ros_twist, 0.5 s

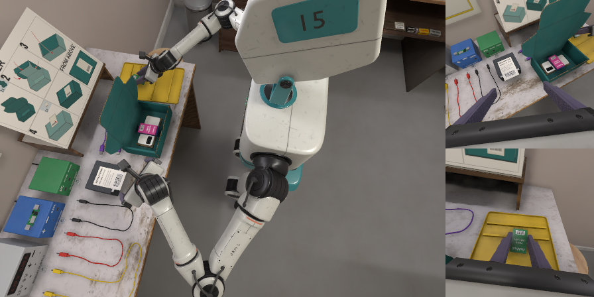R 696 -234 826, 74 1 -68, 2 -100 0, 41. L 470 274 1009, 53 -18 -83, -31 -95 0, 128. Base. Camera 155 373 1792, 5 -32 -94, -98 -20 2

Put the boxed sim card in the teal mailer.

right_twist: {linear: {x: -0.110, y: 0.014, z: 0.131}, angular: {x: -0.01, y: 0.05, z: 0.00}}
right_gripper: {position: 0.031}
left_twist: {linear: {x: 0.000, y: 0.000, z: 0.000}, angular: {x: 0.00, y: 0.00, z: 0.00}}
left_gripper: {position: 0.128}
cmd_vel: {linear: {x: 0.000, y: 0.000}, angular: {z: 0.000}}
